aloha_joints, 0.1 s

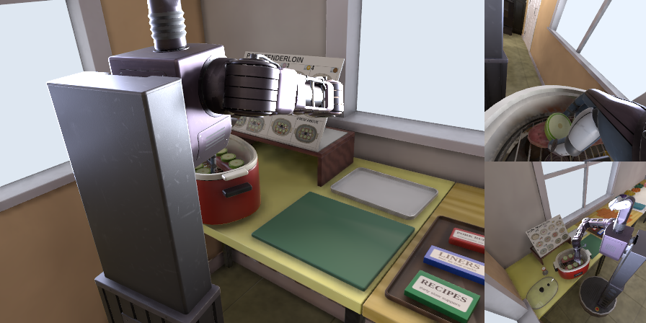R joints 72 11 -100 111 91 -52 -19, 242 128 144, -19 -10 -98, -46 89 0, 28, tips 13 9 105, 12 63 105, 5 37 56, -8 35 49, -18 34 45. Torso joints 801. Base. Camera -515 -519 628, 75 50 -43, 52 -85 -8
[1.253, 0.192, -1.742, 1.945, 1.596, -0.914, -0.333, 0.35, 0.013, 0.009, 0.105, 0.012, 0.063, 0.105, 0.005, 0.037, 0.056, -0.008, 0.035, 0.049, -0.018, 0.034, 0.045, 0.801, 0.000, 0.000, 0.000]

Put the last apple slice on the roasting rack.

[1.242, 0.188, -1.749, 1.932, 1.588, -0.908, -0.342, 0.32, 0.013, 0.010, 0.105, 0.012, 0.063, 0.105, 0.005, 0.037, 0.056, -0.008, 0.035, 0.049, -0.018, 0.034, 0.045, 0.801, 0.000, 0.000, 0.000]
